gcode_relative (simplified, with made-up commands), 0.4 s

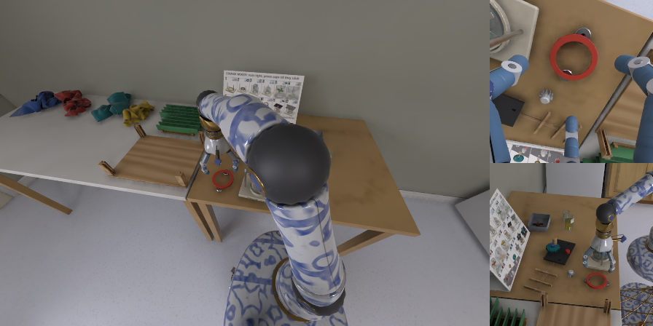R 406 297 130, -1 -1 -100, 27 96 -1, 106, tips 0 -61 147, 53 31 147, -53 31 147. Base. Camera 16 160 624, 63 7 -77, 11 -99 0

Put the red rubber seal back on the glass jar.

G91 G1 X0.4 Y3.0 Z-44.9 A0.1 B0.0 C6.5 S107.7
